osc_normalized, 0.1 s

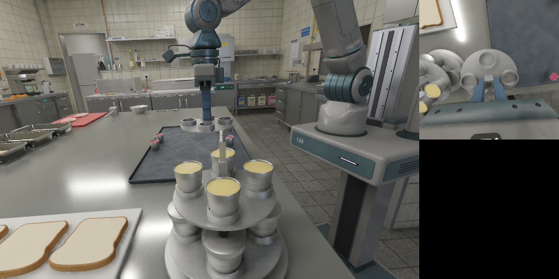R 573 28 1058, 1 0 -100, -33 -94 0, 19. Camera 728 522 1170, -29 -90 -33, -95 32 -5

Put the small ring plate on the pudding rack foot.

[0.029, 0.133, 0.066, 0.003, 0.005, -0.007, 1.00]
